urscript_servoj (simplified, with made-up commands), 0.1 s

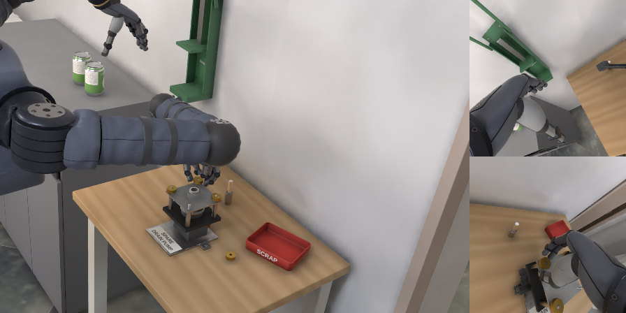R joints 83 21 -101 99 52 -99 126, 541 -97 134, 0 1 -100, 69 -72 0, 27, tips 14 25 124, 24 68 125, 6 68 125, -10 40 66, -22 39 59. L joints 100 52 -70 122 76 -98 67, 478 181 402, 0 0 -100, -100 0 0, 96, tips 15 12 123, 21 -106 124, 4 -106 125, -13 -107 122, -28 -104 102. Torso joints 790. Camera -302 -1082 958, 61 62 -50, 76 -64 12
right: servoj([1.4521, 0.3747, -1.7667, 1.7314, 0.8995, -1.7321, 2.2076])
right: rq_move(182)
right: set_thumb([0.014, 0.025, 0.124])
right: set_index([0.024, 0.068, 0.125])
right: set_middle([0.006, 0.068, 0.125])
right: set_ring([-0.010, 0.040, 0.066])
right: set_little([-0.022, 0.039, 0.059])
left: servoj([1.7498, 0.9003, -1.2192, 2.1374, 1.3184, -1.7031, 1.1705])
left: rq_move(0)
left: set_thumb([0.015, 0.012, 0.123])
left: set_index([0.021, -0.106, 0.124])
left: set_middle([0.004, -0.106, 0.125])
left: set_ring([-0.013, -0.107, 0.122])
left: set_little([-0.028, -0.104, 0.102])
set_torso([0.790])

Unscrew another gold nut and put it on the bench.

right: servoj([1.4930, 0.2399, -1.8047, 1.5184, 1.1556, -1.8569, 2.5479])
right: rq_move(183)
right: set_thumb([0.015, 0.025, 0.124])
right: set_index([0.024, 0.067, 0.125])
right: set_ring([-0.010, 0.040, 0.065])
right: set_little([-0.021, 0.039, 0.059])
left: servoj([1.7530, 0.8999, -1.2170, 2.1350, 1.3218, -1.7047, 1.1684])
set_torso([0.789])
